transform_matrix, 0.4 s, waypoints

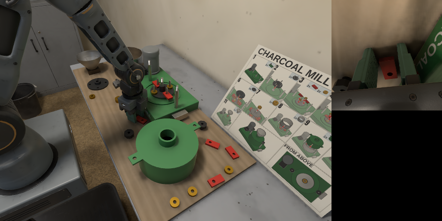R 406 82 25, 0 0 -100, 91 42 0, 32. Base. Camera 243 -420 521, 37 64 -67, 87 -50 1
matrix: -0.423 0.906 0.003 0.406 0.906 0.423 0.002 0.082 0.000 0.004 -1.000 0.025; gripper: 0.032
base: 0.000 0.000 0.000

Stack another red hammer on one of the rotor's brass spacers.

matrix: -0.423 0.906 0.004 0.406 0.906 0.423 0.002 0.082 0.000 0.004 -1.000 0.026; gripper: 0.000
